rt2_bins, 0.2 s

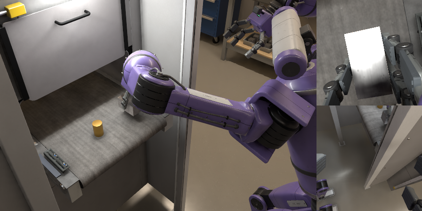R 370 -86 310, 33 66 -68, 87 -48 -4, 128. L 651 234 82, 36 0 -93, 0 -100 0, 50. Camera -137 889 904, 53 -56 -64, -73 -69 -1

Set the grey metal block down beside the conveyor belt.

0 128 128 128 128 128 128 0 126 109 118 128 128 128 181
